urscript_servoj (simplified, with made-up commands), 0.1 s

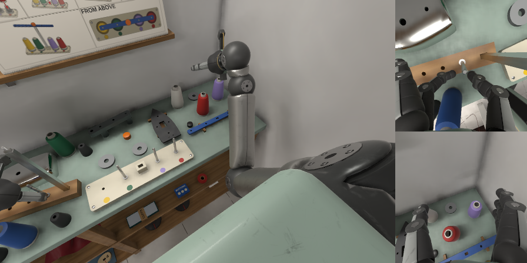R joints 22 4 24 122 -15 -90 98, 622 -434 210, 76 -27 -58, -33 -94 1, 126, tips 0 -75 145, 23 74 147, 0 74 147, -23 74 147. L joints 114 58 -123 118 -59 -2 -152, 513 266 71, 22 -13 -97, -51 -86 0, 21, tips 0 21 144, 23 -100 131, 0 -18 145, -23 -102 129. Torso joints 670. Base. Camera 118 -40 590, 53 -34 -78, -54 -84 0
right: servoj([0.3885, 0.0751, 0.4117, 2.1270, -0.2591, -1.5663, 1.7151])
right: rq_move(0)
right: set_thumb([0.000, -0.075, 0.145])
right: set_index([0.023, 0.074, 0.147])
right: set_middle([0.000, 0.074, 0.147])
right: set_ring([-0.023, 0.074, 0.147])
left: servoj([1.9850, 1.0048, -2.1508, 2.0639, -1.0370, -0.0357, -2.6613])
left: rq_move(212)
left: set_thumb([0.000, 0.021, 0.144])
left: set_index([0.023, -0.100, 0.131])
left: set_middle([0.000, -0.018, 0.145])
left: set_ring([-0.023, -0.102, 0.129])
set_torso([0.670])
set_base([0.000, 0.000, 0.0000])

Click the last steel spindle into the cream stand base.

right: servoj([0.3884, 0.0744, 0.4122, 2.1279, -0.2591, -1.5667, 1.7144])
left: servoj([1.9425, 0.9585, -2.1483, 2.0157, -1.0042, -0.0471, -2.6636])
left: rq_move(226)
left: set_thumb([0.000, 0.017, 0.143])
left: set_index([0.023, -0.103, 0.129])
left: set_middle([0.000, -0.012, 0.144])
left: set_ring([-0.023, -0.101, 0.130])
set_base([0.000, 0.000, 0.0001])
